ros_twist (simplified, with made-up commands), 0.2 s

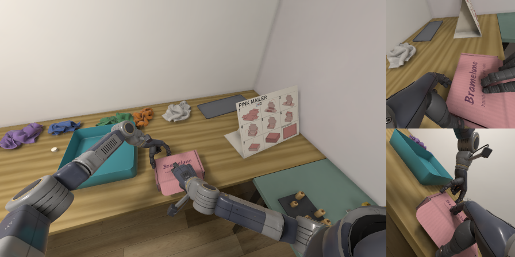R 460 -24 65, 33 3 -94, 86 40 31, 96, tips 17 -10 124, 23 101 126, 6 101 126, -10 40 66, -21 39 60. L 580 54 65, -40 -13 -91, -68 71 19, 86, tips 15 5 124, 23 -96 125, 6 -96 125, -10 -40 66, -22 -39 59. Base. Head -10 43. Camera 115 -15 697, 71 -13 -69, -18 -98 0

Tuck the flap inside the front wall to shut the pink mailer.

right_twist: {linear: {x: -0.039, y: -0.003, z: -0.002}, angular: {x: -0.01, y: 0.07, z: 0.01}}
right_gripper: {position: 0.096}
right_thumb: {thumb_x: -0.005, thumb_y: 0.006, thumb_z: 0.001}
right_index: {index_x: 0.000, index_y: 0.000, index_z: 0.000}
right_middle: {middle_x: 0.000, middle_y: 0.000, middle_z: 0.000}
right_ring: {ring_x: 0.000, ring_y: 0.000, ring_z: 0.000}
right_little: {little_x: 0.000, little_y: 0.000, little_z: 0.000}
left_twist: {linear: {x: 0.000, y: 0.000, z: 0.000}, angular: {x: 0.00, y: 0.00, z: 0.00}}
left_gripper: {position: 0.071}
left_thumb: {thumb_x: 0.002, thumb_y: -0.005, thumb_z: 0.005}
left_index: {index_x: 0.000, index_y: 0.000, index_z: 0.000}
left_middle: {middle_x: 0.000, middle_y: 0.000, middle_z: 0.000}
left_ring: {ring_x: 0.000, ring_y: 0.000, ring_z: 0.000}
left_little: {little_x: 0.000, little_y: 0.000, little_z: 0.000}
cmd_vel: {linear: {x: 0.000, y: 0.000}, angular: {z: 0.00}}
head: {pan: 0.00, tilt: 0.00}
